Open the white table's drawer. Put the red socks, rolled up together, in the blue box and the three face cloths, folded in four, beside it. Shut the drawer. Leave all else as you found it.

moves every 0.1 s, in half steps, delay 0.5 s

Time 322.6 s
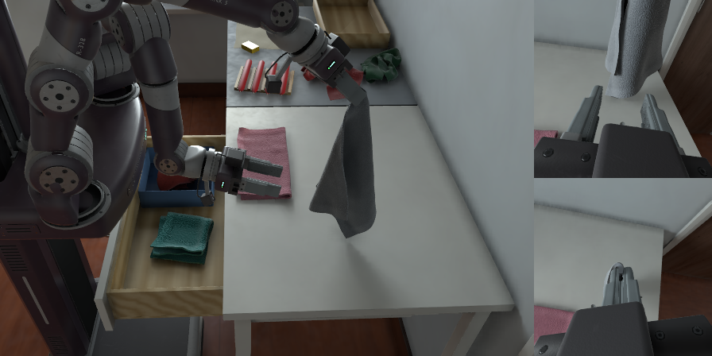C543 R544626441569572507532479408003e439566419 L510679441597521492491500400051e444600458

R498498501530532503500
R498498501532532503500
R498498501532532503500
R498496501531532501500
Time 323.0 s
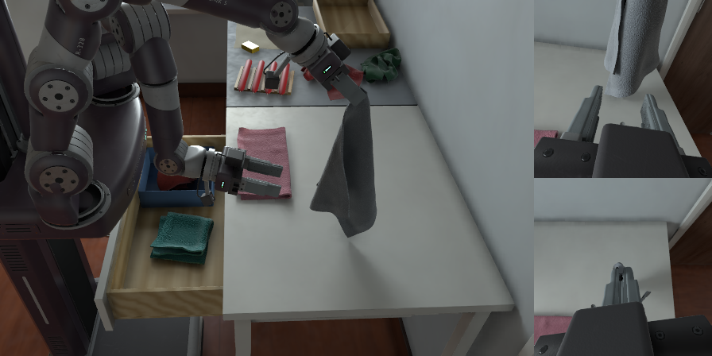C543 R544626440569572507518493402003e439566419 L510679441597521492491500400051e444600458

R498496501531534501500
R498498501530534503500
R498498501532532503500
R498498501532532503500
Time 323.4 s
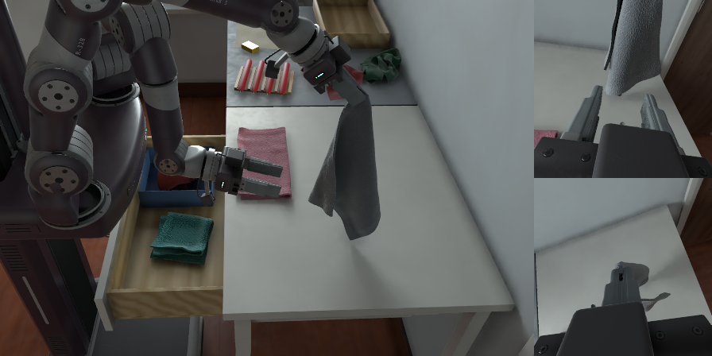C543 R544626440569572507493516402003e439566419 L510679441597521492491500400051e444600458

R498498501530532503500
R498498501530532503500
R498498501531532501500
R498498501531532501500
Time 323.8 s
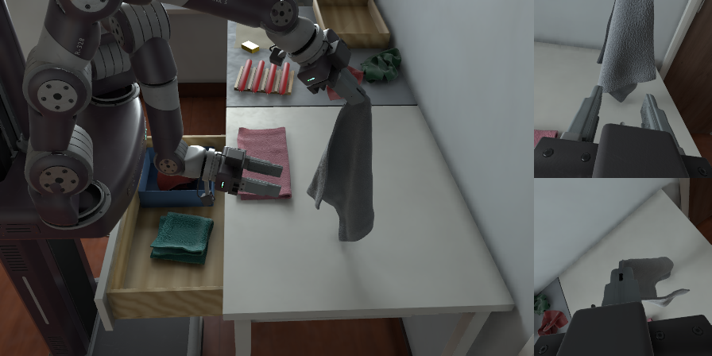C543 R544626440569572507469538413003e439566419 L510679441597521492491500400051e444600458

R498496501528530503500
R498496501524526504500
R498498501520520503500
R498498501514516501500
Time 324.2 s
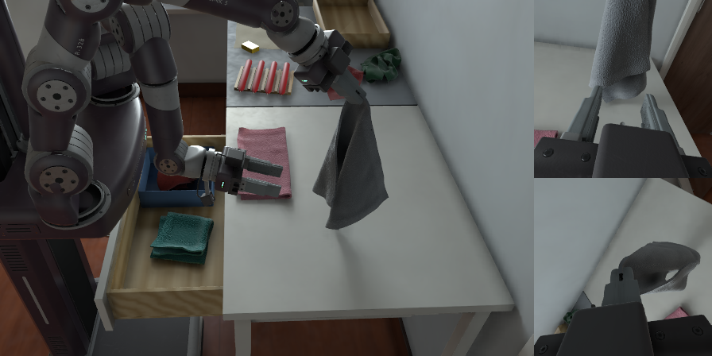C543 R544626440569572507449555434003e439566419 L510679441597521492491500400051e444600458

R496498501510512500500
hold
R498498501
hold
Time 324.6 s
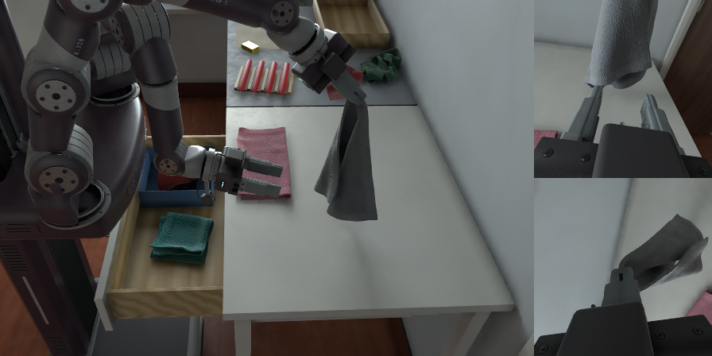C543 R544626440569572507435565460003e439566419 L510679441597521492491500400051e444600458

hold
hold
hold
hold
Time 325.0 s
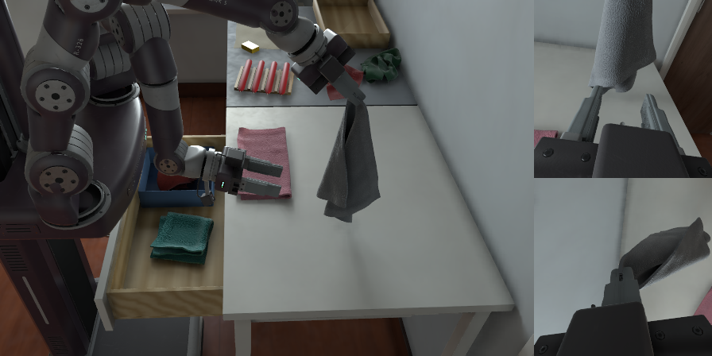C543 R543626440569572507433567467003e439566419 L510679441597521492491500400051e444600458

hold
hold
hold
hold
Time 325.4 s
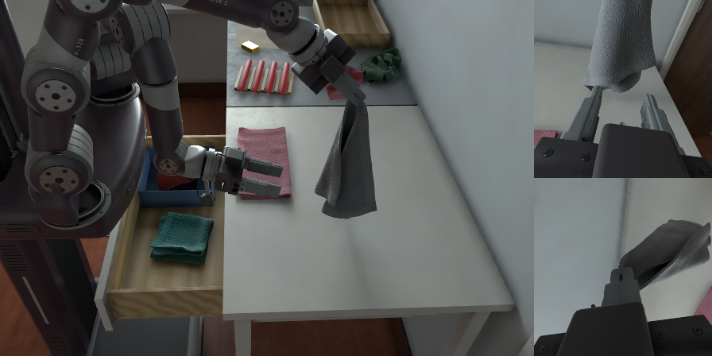C543 R544626440569572507433567467003e439566419 L510679441597521492491500400051e444600458

hold
hold
hold
hold
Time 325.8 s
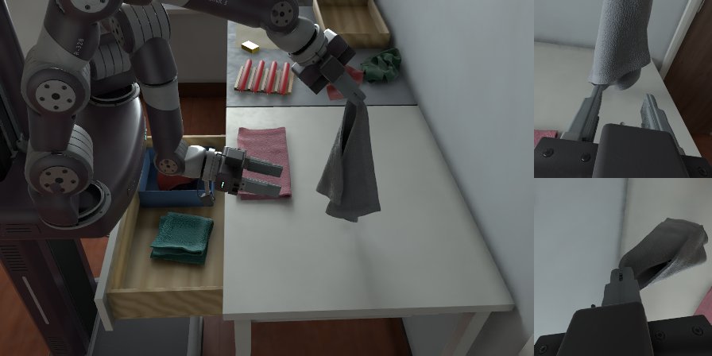C543 R544626440569572507433567467003e439566419 L510679441597521492491500400051e444600458

hold
hold
hold
hold
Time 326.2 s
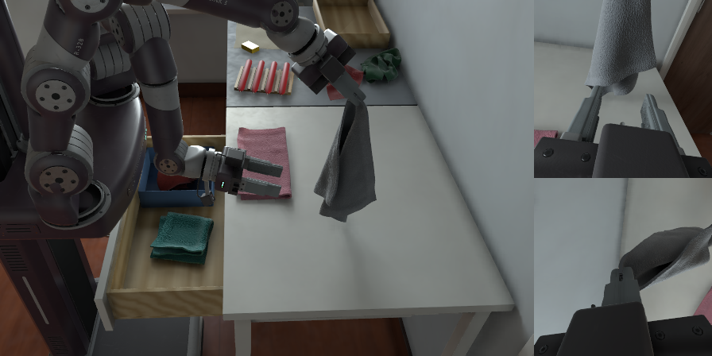C543 R544626440569572507433567467003e439566419 L510679441597521492491500400051e444600458

hold
hold
hold
hold
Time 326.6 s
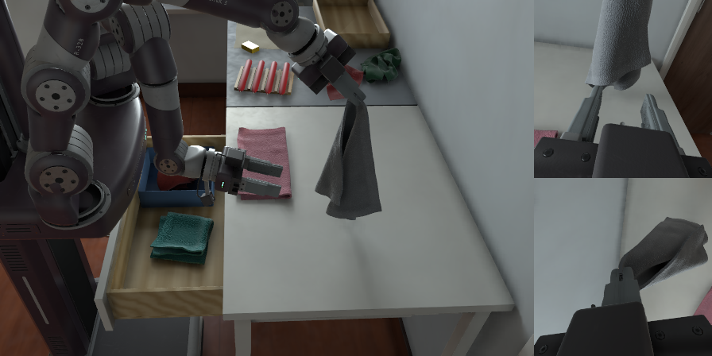C543 R544626440569572507433567467003e439566419 L510679441597521492491500400051e444600458

hold
hold
hold
hold
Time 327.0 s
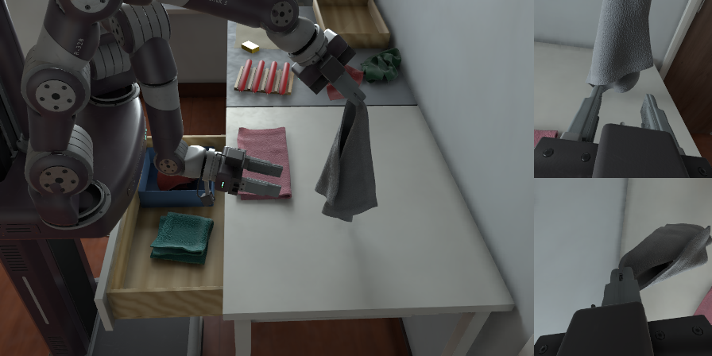C543 R544626440569572507433567467003e439566419 L510679441597521492491500400051e444600458

hold
hold
hold
hold
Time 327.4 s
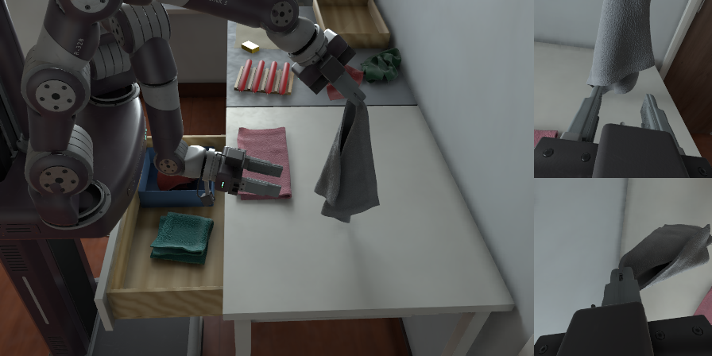C543 R544626440569572507433567467003e439566419 L510679441597521492491500400051e444600458

hold
hold
hold
hold
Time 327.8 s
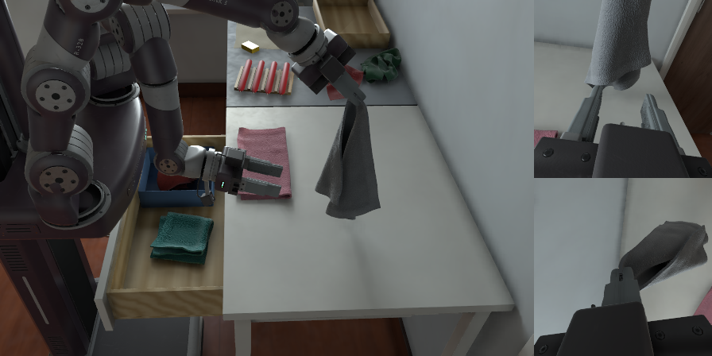C543 R544626440569572507433567467003e439566419 L510679441597521492491500400051e444600458

hold
hold
hold
hold
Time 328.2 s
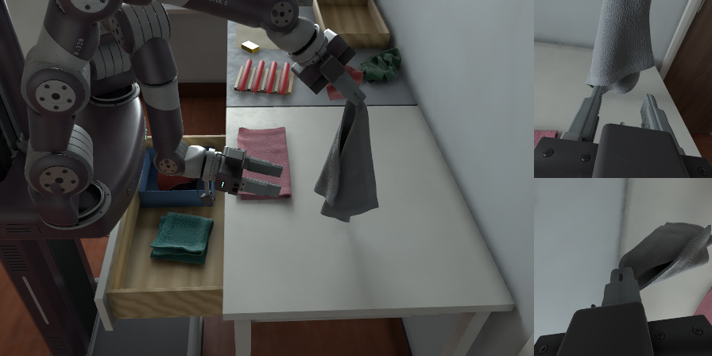C543 R544626440569572507433567467003e439566419 L510679441597521492491500400051e444600458

hold
hold
hold
hold
